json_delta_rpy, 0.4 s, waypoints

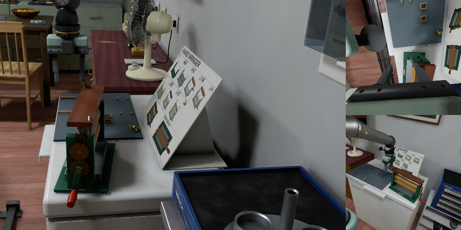R 458 -109 215, 1 0 -100, 100 -4 1, 59. Base. Camera 489 -1316 563, 21 91 -36, 98 -21 6

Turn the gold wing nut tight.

{"arm": {"position": {"x": 26.0, "y": -26.4, "z": -0.7}, "rotation": {"roll": 0.3, "pitch": 0.5, "yaw": -10.0}}, "base": {"forward": 0.0, "left": -0.2, "turn_left": 0.0}}
